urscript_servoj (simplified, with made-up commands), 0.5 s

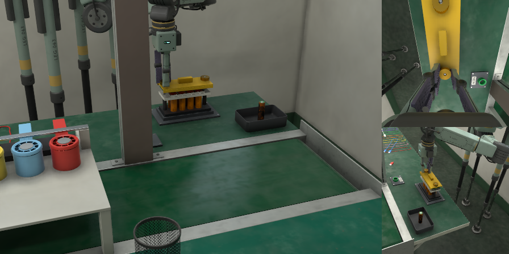R joints -43 102 76 108 74 99 51, 670 -98 123, 0 0 -100, 88 -47 0, 23. Torso joints 547. Camera 1673 -971 633, -64 63 -45, 70 72 1
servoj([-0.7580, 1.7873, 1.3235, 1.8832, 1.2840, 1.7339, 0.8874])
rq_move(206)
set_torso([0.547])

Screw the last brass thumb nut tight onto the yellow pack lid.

servoj([-0.7558, 1.7872, 1.3243, 1.8866, 1.2852, 1.7321, 2.0710])
rq_move(222)
